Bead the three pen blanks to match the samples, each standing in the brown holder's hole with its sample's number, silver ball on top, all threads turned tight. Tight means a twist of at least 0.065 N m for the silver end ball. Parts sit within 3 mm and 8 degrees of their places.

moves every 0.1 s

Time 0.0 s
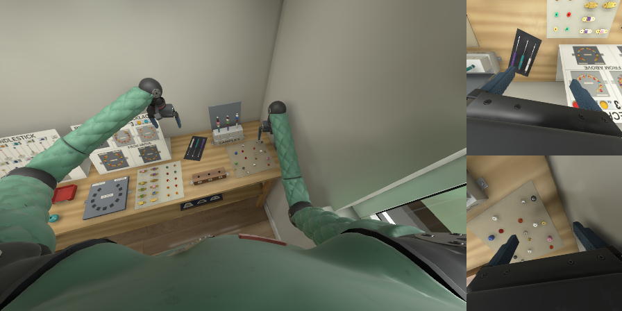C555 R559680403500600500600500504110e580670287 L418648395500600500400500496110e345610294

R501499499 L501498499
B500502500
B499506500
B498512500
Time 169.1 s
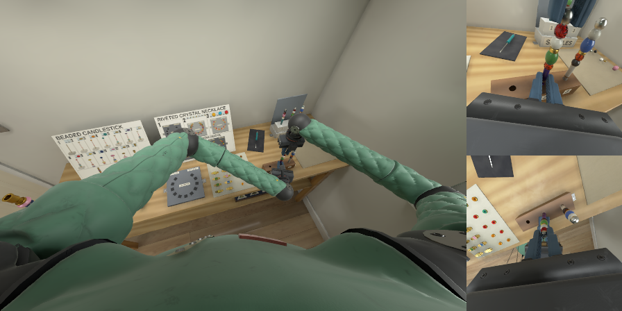C555 R572668366500600500600500506013e666620283 L572691367516533593599500483009e453618344

R499499498500557500500
R499499498500555500500
R499499499500556500500
R499499499500557500500
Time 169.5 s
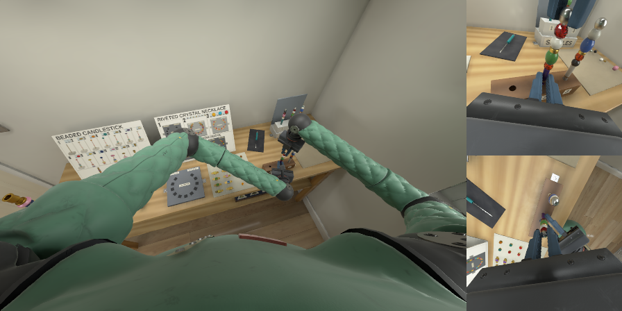C555 R572668366499600500568501426013e660630278 L572691367516533593599500483009e453618344

R499499499500557500500
R499499499500556499500e476528491
R499499499499557499500
R499499499500555500500
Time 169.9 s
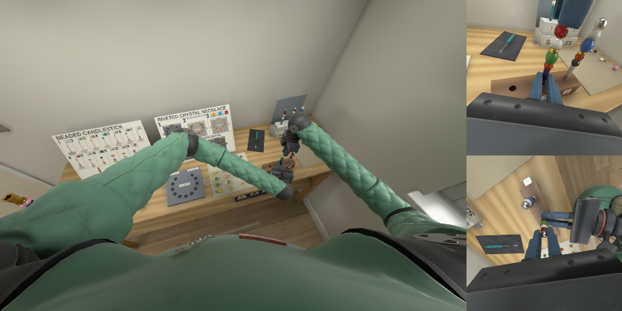C555 R572668366500600500504500400013e651642273 L572692367516533593599500483009e453618344

R499499499500552500500
R499499498500535500500e479519494
R499499499500514499500
hold
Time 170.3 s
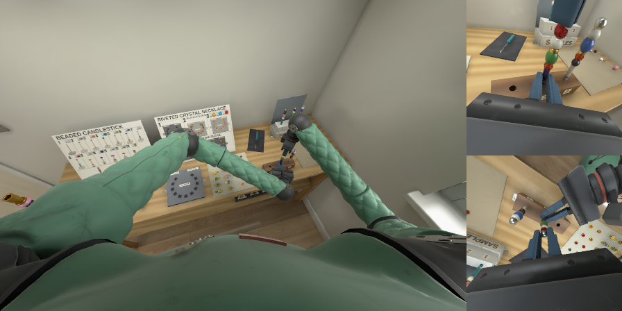C555 R572668366499600500447500415013e643650269 L572692367516533593598500483009e454618344

hold
hold
hold
R499499499500492500510
R499499499500482500508
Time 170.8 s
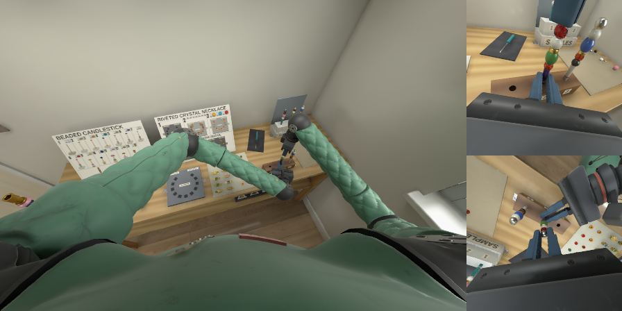C555 R572668366500600500450500414013e643650270 L572692367516533593599500483009e453618344

R499499499501467500500
R499499499501454500500
R499498499500447500500
R499498499500446500500e525468517
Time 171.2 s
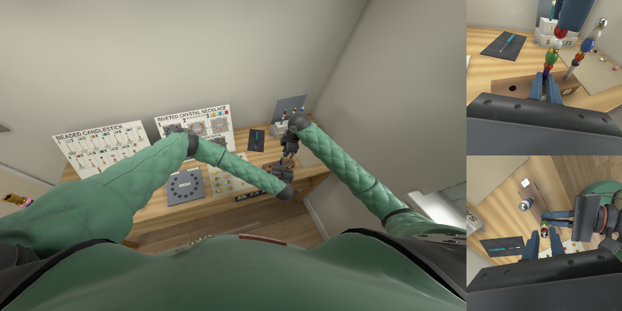C555 R572669366500600500496500400021e653640274 L572692367516533593599500483009e453618344

R499498499500446500500
R499497499500445500500
R499498498500445500500
R499498499500446500500
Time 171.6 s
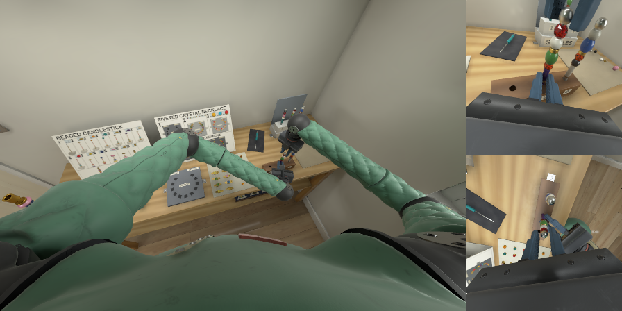C555 R572669366501600500574500433021e661629279 L572692367516533593599500483009e453618344

R499498499500446500500
R499498499500444501500
R499498498499446500500
R499498499499446500500
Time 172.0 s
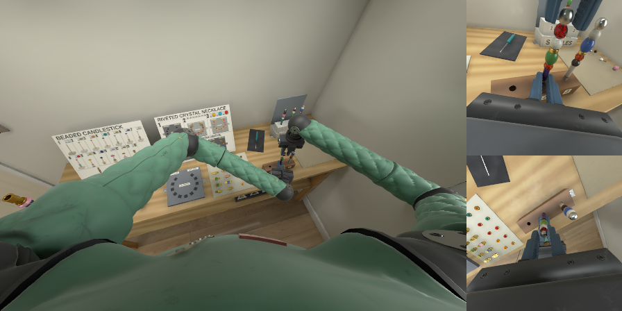C555 R572669366500600500600500503021e666620283 L572692367516533593599500483009e453618344

R499498500500446500500
R499498499500445500500
R499498498500445500500
R499498499500445500500
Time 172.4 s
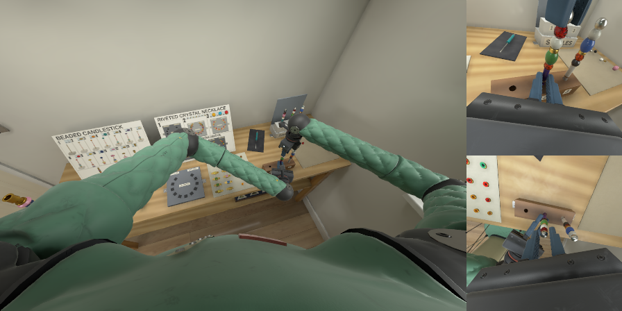C555 R572669366500600500570500572021e669612287 L572692367516533593599500483009e453618344

R499498499500445500500
R499498499500446500500
R499498499500445500500
R499498499500446500500
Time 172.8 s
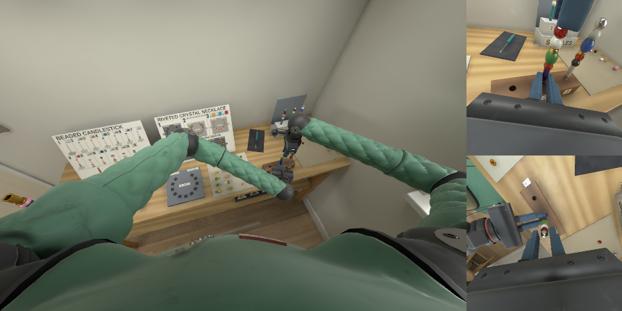C555 R572668366500600500499500600021e671606289 L572692367516533593599500483009e453618344

R499498499500446500500
R499498499500445500500
R499499499500445500500
R499499498500445500500
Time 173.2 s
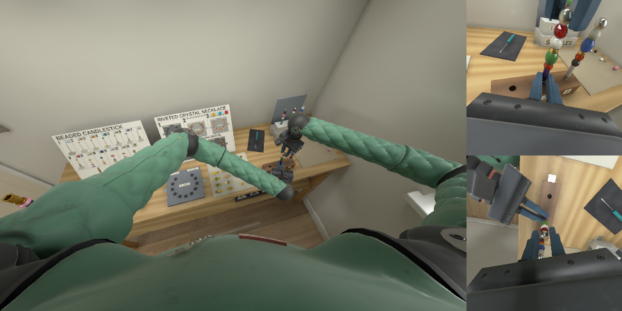C555 R572669366500600500430500571021e673601292 L572692367516533593599500483009e453618344

R499498499500445500500
R499498499500452500488
R499498499500488500500
R499498498500529500500e499504499
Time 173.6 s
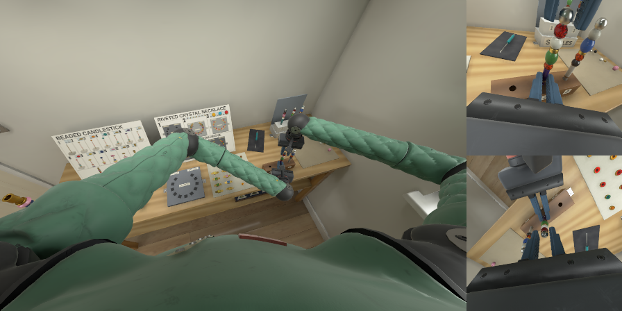C555 R572668366500600500403500524020e673598293 L572692367516533593599500483009e453618344

R499498499500552500500
R499499499500556500500
R499499499500555500500
R499499499500557500500
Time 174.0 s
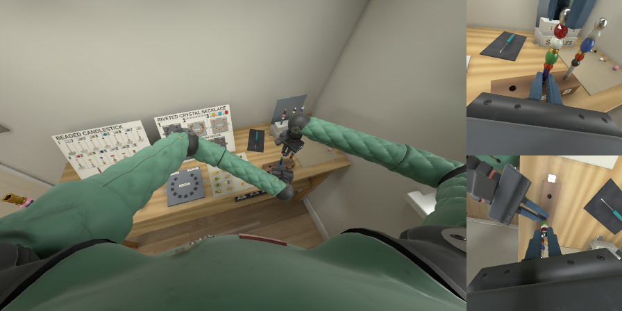C555 R572668366500600500437500578013e673602291 L572692367516533593599500483009e453618344

R499498499500556500500
R499499499500556499500
R499499499500556499500
R499499499500556500500
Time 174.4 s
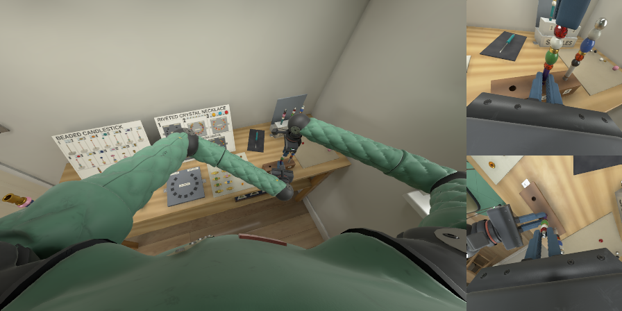C555 R572668366500600500512500599013e671608289 L572692367516533593599500483009e453618344

R499498498500557500500
R499498498500557500500
R499499499500556500500
R499499499500556500500
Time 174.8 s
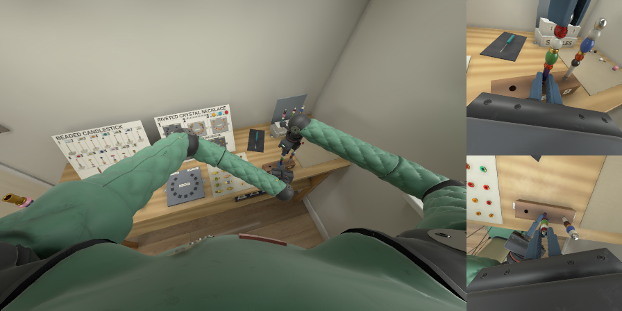C555 R572668366499600500585500553013e668615285 L572692367516533593599500483009e453618344

R499499499500557500500e491517495
R499498499500556499500
R499498499500555499500
R499499499500556500500
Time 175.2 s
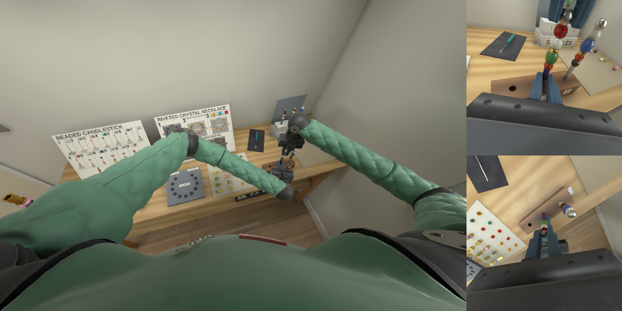C555 R572668366500600500597500476013e665622282 L572691367516533593599500483009e453618344

R499499499500556500500
R499499499500555500500
R499499498500556500500
R499499498500557499500
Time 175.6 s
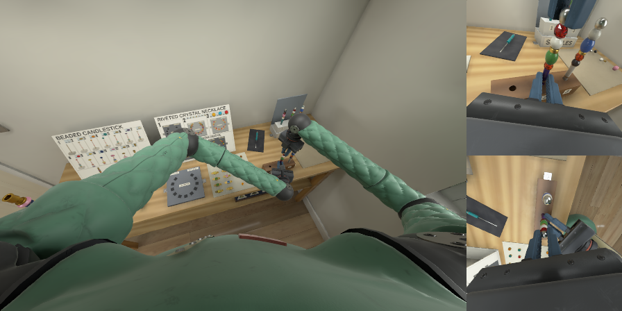C555 R572668366499600500559500419013e659632277 L572691367516533593599500483009e453618344

R499499499500556499500
R499499499500557500500
R499499499500555500500e472529489
R499499499500551500500
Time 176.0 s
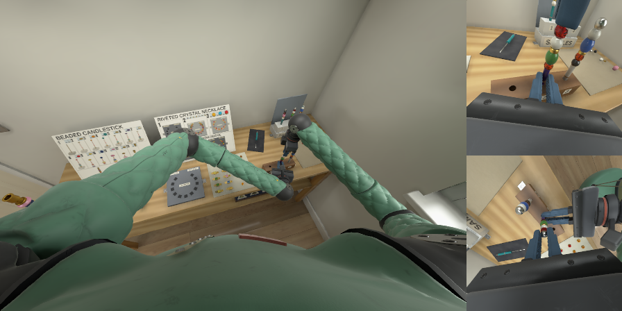C555 R572668366499600500474500404013e649645271 L572692367516533593599500483009e453618344

R499499499500533499500
R499499499500514499500
hold
hold
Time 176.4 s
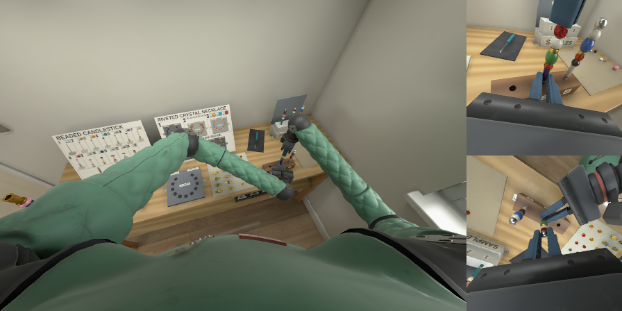C555 R572669366500600500446500416013e644650269 L572692367516533593598500483009e453618344

hold
hold
R499499498500492500510
R499499498500482500508
R499499499501466500500
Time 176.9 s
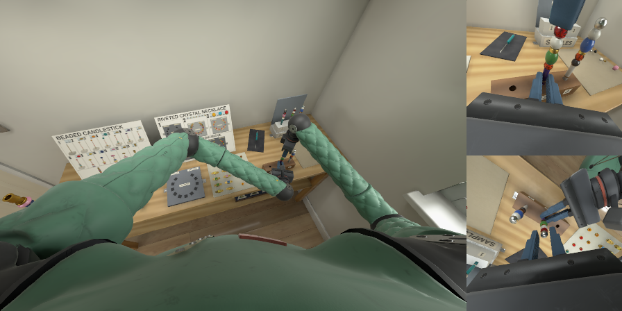C555 R572669366500600500456500410023e646648270 L572692367516533593599500483009e454618344

R499498499501453500500e526471516
R499498499500448500500
R499498499500446500500
R499498499500446500500
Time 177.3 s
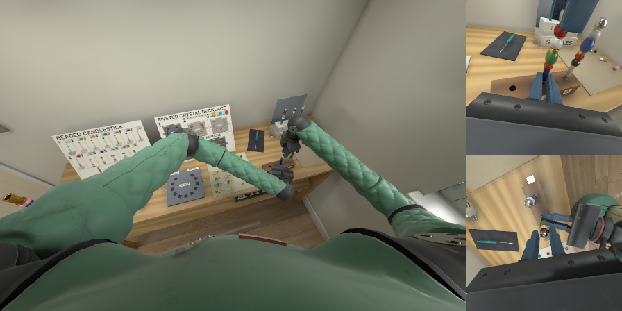C555 R572669366500600500525500403021e656636275 L572692367516533593599500483009e453618344

R499497499500446500500
R499498499500446500500
R499498499500446500500
R499498499500445500500
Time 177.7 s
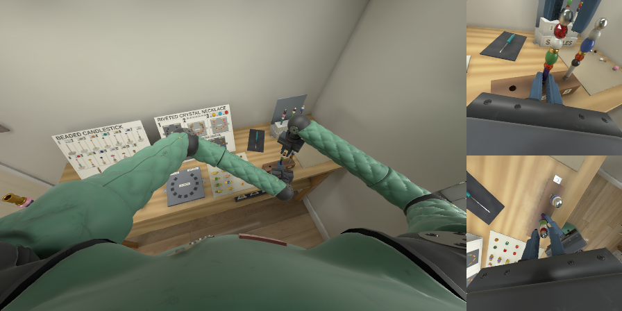C555 R572669366500600500580500440021e663626280 L572692367516533593599500483009e453618344

R499498499500446500500
R499498499499446500500
R499498499499445500500
R499498499500445500500
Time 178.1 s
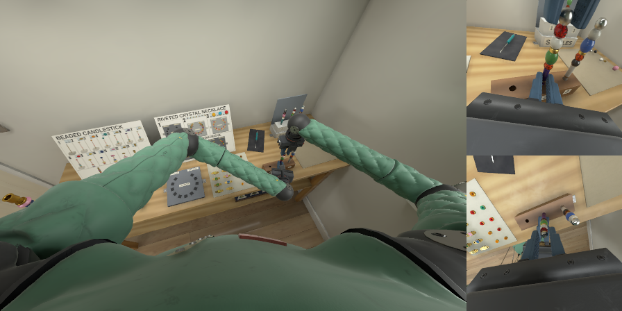C555 R572669366500600500597500522021e667617284 L572692367516533593599500483009e453618344

R499499498500446500500
R499498498500446500500
R499498499500445500500
R499498500500445500500
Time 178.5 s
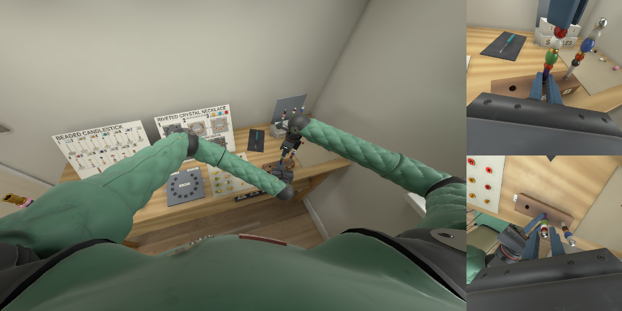C555 R572669366500600500554500584021e670610287 L572692367516533593599500483009e453618344

R499498499500446500500
R499498499500446500500
R499498499500446500500
R499499498500446500500
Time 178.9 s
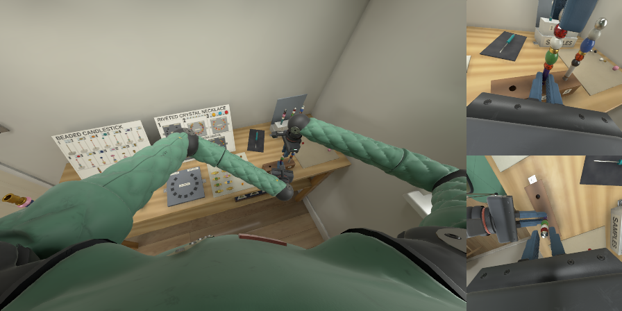C555 R572669366500600500479500598021e672605290 L572692367516533593599500483009e453618344

R499498499500446500500
R499498499500446500500e502486509
R499498499500445500500
R499498499500445500500
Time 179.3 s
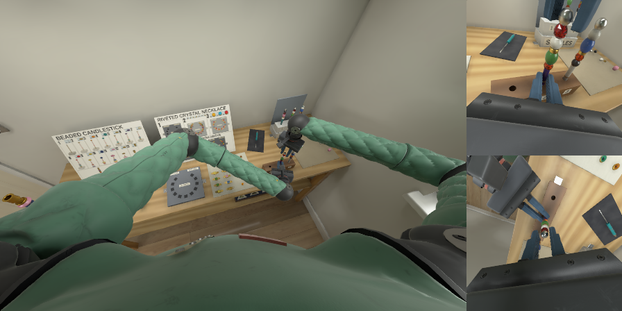C555 R572669366500600500418500557021e673599293 L572692367516533593599500483009e453618344

R499498499500452500488
R499499499500488500500
R499498499501528500500
R499499498500551500500
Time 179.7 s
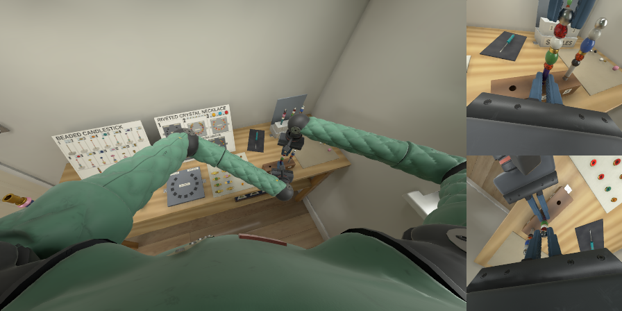C555 R572669366500600500408500539013e673598293 L572692367516533593599500483009e453618343

R499499498500556500500
R499499499500557500500
R499499499500557500500
R499499499500557500500
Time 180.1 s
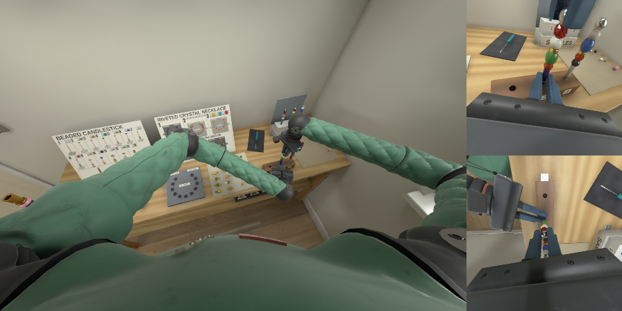C555 R572669366500600500464500593013e672603291 L572692367516533593599500483009e453618344

R499499498500556500500
R499499498500556500500
R499499499500555500500e494513497
R499499499499556500500
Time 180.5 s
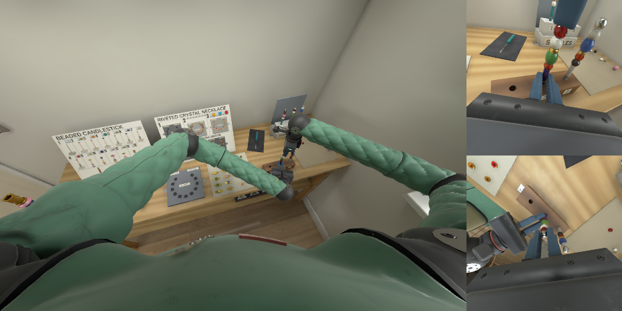C555 R572669366500600500532500595013e671609288 L572692367516533593599500483009e453618344

R499499499500556500500
R499499499500557500500
R499499499500557500500
R499499499500557500500
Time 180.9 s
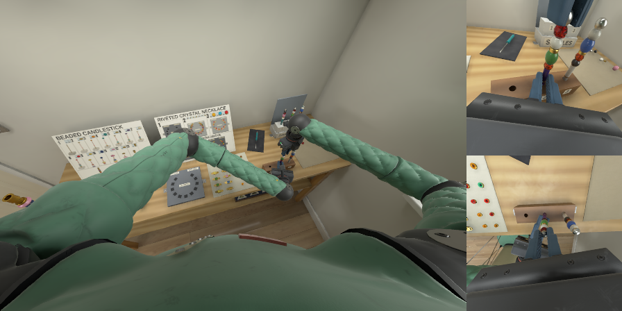C555 R572669366499600500594500535013e668615285 L572692367516533593599500483009e453618344

R499499499500556500500
R499499499500556500500
R499499499500556500500
R499499499500556499500
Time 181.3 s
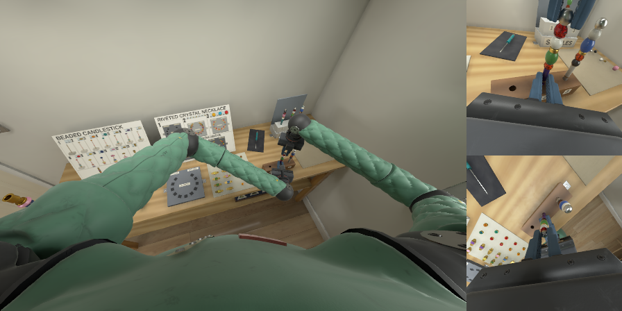C555 R572669366499600500591501458013e664624281 L572692367516533593599500483009e453618344

R499499499500557499500e485524492
R499499498500557500500
R499499498500555500500
R499499499500555500500
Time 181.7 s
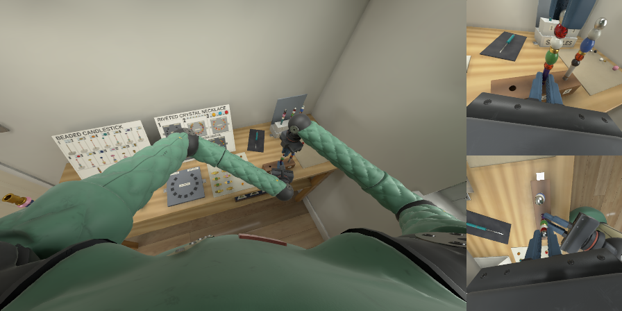C555 R572668366500600500533501405013e658634276 L572692367516533593599500483009e453618344

R499499499500556500500
R499499499500556500500e472530489
R499499498500553500500
R499499499500533499500
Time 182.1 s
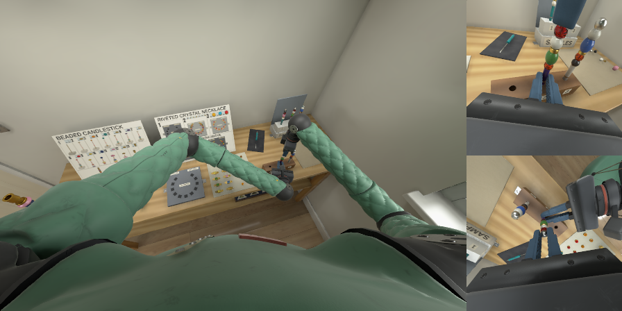C555 R572669366499600500457500410013e647646270 L572692367516533593598500483009e453618344

R499499499500514499500
hold
R499499499500500500500
R499499499500498500510
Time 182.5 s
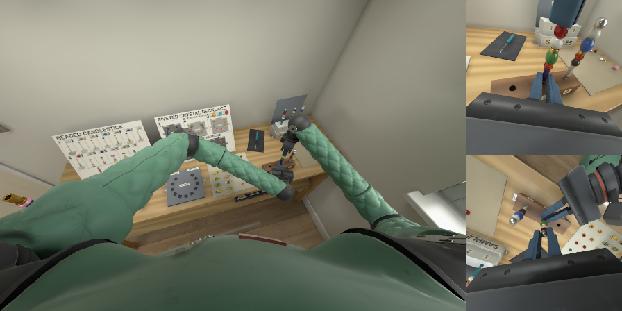C555 R572669366500600500446500416013e645649270 L572692367516533593598500483009e454618344

R499499499500492500508
R499499499500483500500
R499498499500467500500
R499498499500454500500e526471515
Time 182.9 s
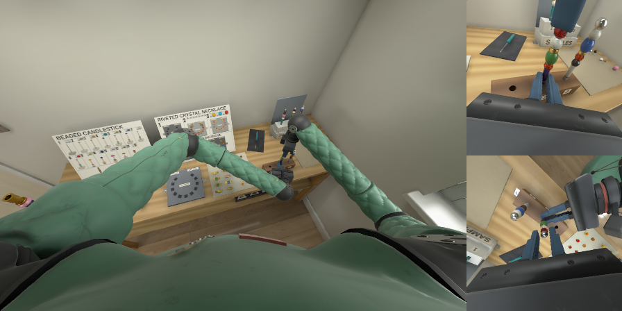C555 R572669366500600500469500405021e649645272 L572692367516533593599500483009e453618344

R499498499501448500500
R499498499500446500500
R499498499500446500500
R499497499500445500500
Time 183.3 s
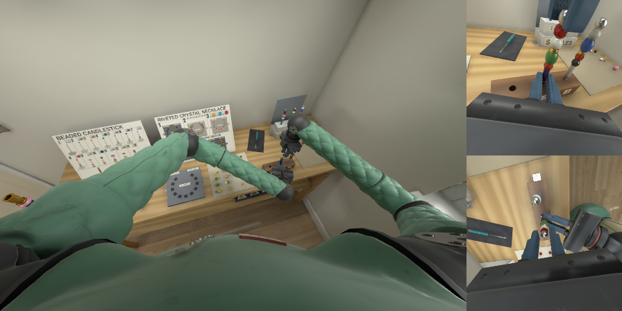C555 R572669366500600500542500409021e658633277 L572692367516533593599500483009e453618344

R499498499500444500500
R499498499500446500500
R499498499500445500500
R499498498499446500500
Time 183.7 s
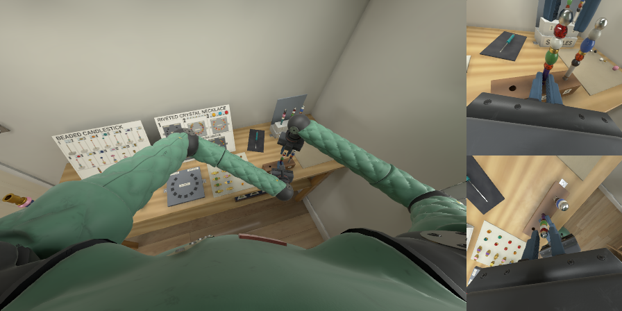C555 R572669366501600501594500465021e665623282 L572692367516533593599500483009e453618344

R499498499499446500500
R500498499500445500500
R499498499500446501500
R499498499500445500500
